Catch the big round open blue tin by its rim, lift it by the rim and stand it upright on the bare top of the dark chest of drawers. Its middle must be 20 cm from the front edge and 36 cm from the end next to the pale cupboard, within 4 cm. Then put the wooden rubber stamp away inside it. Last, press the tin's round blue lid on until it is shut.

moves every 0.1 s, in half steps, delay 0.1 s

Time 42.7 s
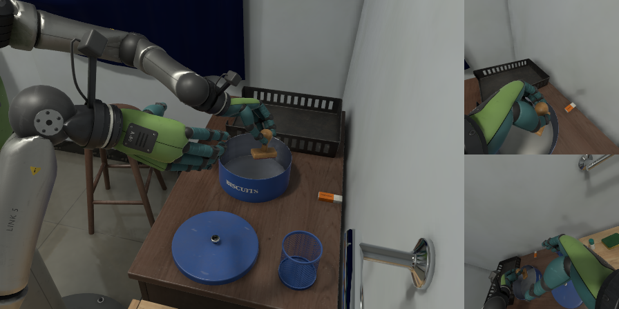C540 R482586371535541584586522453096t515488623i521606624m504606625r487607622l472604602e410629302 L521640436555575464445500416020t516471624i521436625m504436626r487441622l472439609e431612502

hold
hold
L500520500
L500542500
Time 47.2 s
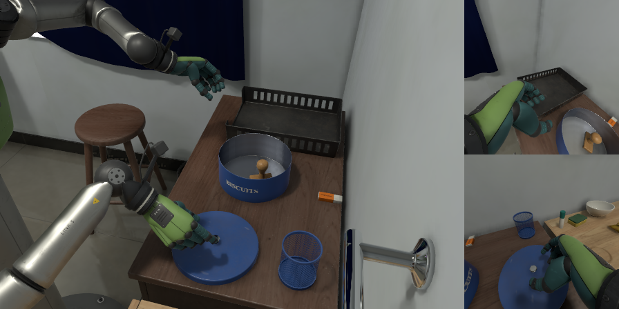C540 R485661380552577536557500418039t515510625i515584625m506544574r490540566l479539560e394650319 L484631482561572467453500412046t515484624i521423625m504422625r487422622l472420609e387592543

L437480580499496497500
R500500500 L444482570
L456486556500498500500
L468490540
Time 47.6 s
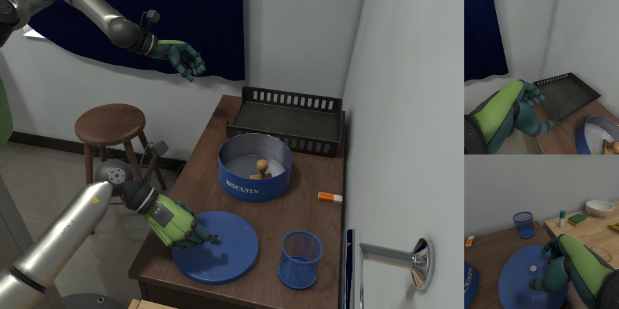C540 R485661380552577537557500418039t515510625i515584625m506544574r490540566l479539560e394650319 L471627498563571468455500411046t515484624i521423625m504422625r487422622l472420609e367574548

L482496522498498499500
L493498510
L499500502500500500500
hold
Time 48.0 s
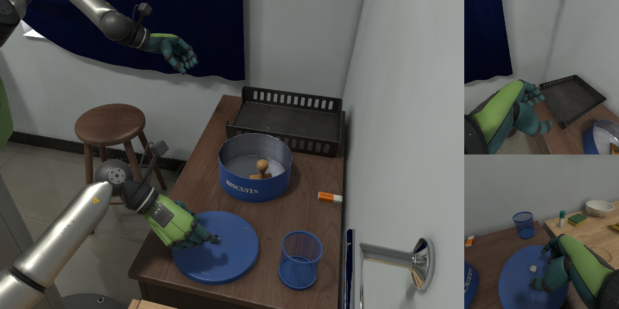C540 R485661380552577536557500418039t515510625i515584625m506544574r490540566l479539560e394650319 L468626502563571468456500410046t515484624i521423625m504422625r487422622l472420609e363570548

hold
R505516503t500507500i500495500
R512534506t500512500i500489500
R518546509t500513500i500488500
